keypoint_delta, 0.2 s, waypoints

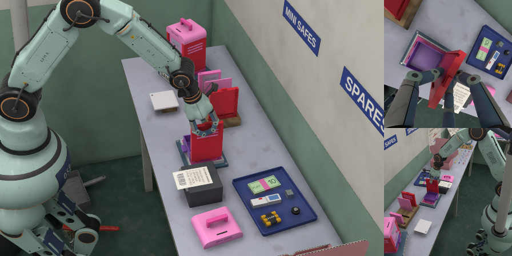R 56 1091 1250, 33 94 8, 28 -2 -96, 6, tips 0 -17 145, 3 7 144, -7 7 142. Base. Camera 2057, 0 65 76, 100 0 0

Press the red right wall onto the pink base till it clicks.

R499509500491501532510500468t500535475i466475458m532478466
